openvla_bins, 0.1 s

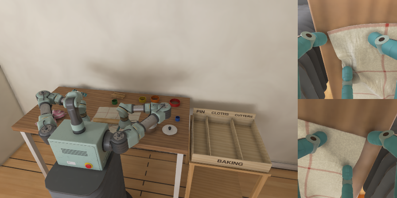R -169 268 1427, 3 83 55, -51 48 -71, 66, tips 0 -41 146, 36 20 147, -36 21 146. L -480 247 1472, 3 83 55, -28 -52 80, 67, tips 0 42 147, 35 -21 147, -36 -21 146. Base. Camera 1880, -2 -83 -55

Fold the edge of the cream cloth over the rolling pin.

128 129 129 128 128 128 119 128 128 128 128 128 128 128 128 128 128 129 128 128 128 128 120 128 128 128 128 128 128 128 128 128 128 128 128
